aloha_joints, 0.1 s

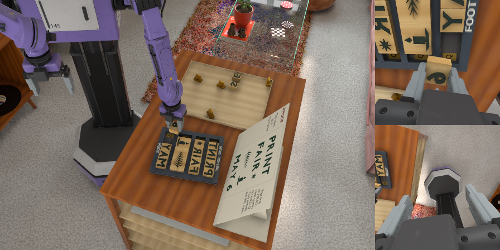R joints 134 10 60 83 107 96 -152, 490 -1 412, 0 0 -100, 0 -100 0, 94. L joints 125 8 -14 114 23 -10 -59, 403 370 80, 2 7 -100, -45 -89 -7, 39. Torso joints 793. Base. Camera 1226 341 1156, -61 6 -79, 8 100 1
[2.185, 0.146, -0.244, 1.995, 0.399, -0.182, -1.023, 0.41, 2.330, 0.166, 1.048, 1.441, 1.865, 1.674, -2.652, 1.00, 0.793, 0.000, 0.000, 0.000]

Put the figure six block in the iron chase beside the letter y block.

[2.113, -0.017, -0.220, 1.920, 0.609, -0.219, -0.874, 0.31, 2.330, 0.165, 1.049, 1.442, 1.865, 1.673, -2.649, 1.00, 0.794, 0.000, 0.000, 0.000]
